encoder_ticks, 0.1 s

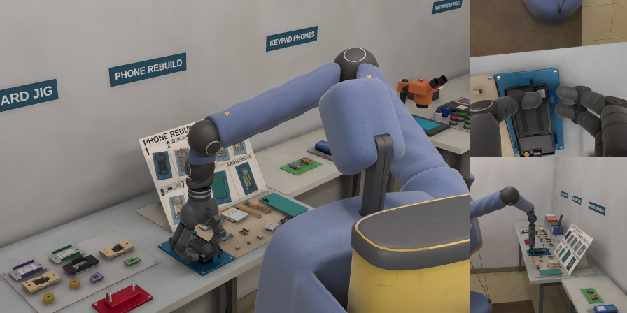R joints 115 10 -109 110 -66 18 87, 635 124 35, -1 3 -100, -22 98 3, 21, tips 0 -22 159, 15 21 160, -15 21 160. Torso joints 463. Base. Camera -699 555 935, 85 -34 -40, -37 -93 1
3357,2156,807,3295,1292,2256,3042,21,0,-22,159,15,21,160,-15,21,160,463,0,0,2048

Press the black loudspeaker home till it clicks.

3347,2156,817,3296,1299,2251,3061,21,0,-23,159,15,21,160,-15,22,160,462,0,0,2048
